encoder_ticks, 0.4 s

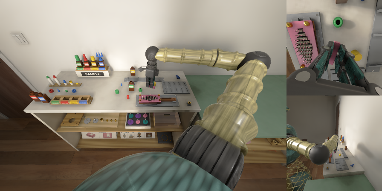R joints 168 85 11 122 -86 -86 5, 541 -508 77, 1 1 -100, 47 -88 0, 15. Torso joints 591. Base. Head -42 45. Camera 110 -56 592, 53 -47 -71, -67 -75 0
3959,3016,2179,3437,1066,1070,2105,15,591,0,0,2048,1573,2564

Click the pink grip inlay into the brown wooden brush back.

3916,3189,2326,3488,984,885,2009,6,593,0,0,2048,1574,2564
